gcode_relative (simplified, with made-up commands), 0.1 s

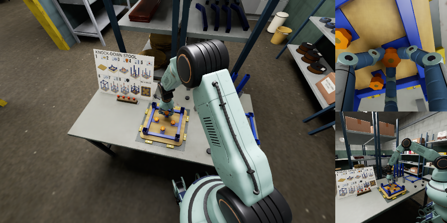R 497 103 58, -1 0 -100, 22 -98 0, 21, tips 0 -18 145, 16 9 145, -17 9 146. Base. Camera 42 195 783, 54 -12 -84, -21 -98 0

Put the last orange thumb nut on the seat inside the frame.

G91 G1 X0.0 Y-0.2 Z-0.5 A0.0 B0.0 C0.0 S6.1
M100 (thumb) 0.0 3.5 -2.9
M100 (index) -3.5 -1.4 -3.5
M100 (middle) 3.3 -2.4 -5.0
